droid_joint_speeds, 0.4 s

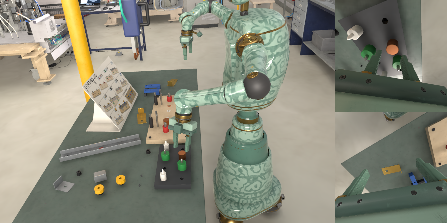R joints 123 69 -116 134 -114 100 -133, 336 -281 1078, 1 0 -100, 26 97 0, 110. L joints 79 87 -95 114 -137 84 -112, 369 488 946, 11 18 -98, -86 50 0, 45. Torso joints 382. Base. Camera 306 1462 1693, 9 -86 -50, -99 -6 -8

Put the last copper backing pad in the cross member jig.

[0.00, 0.00, 0.00, 0.00, 0.00, 0.00, 0.00, 0.00, -0.16, -0.10, -0.08, -0.11, -0.03, -0.26, 0.18, 0.59, 0.000, 0.000, 0.000, 0.000]
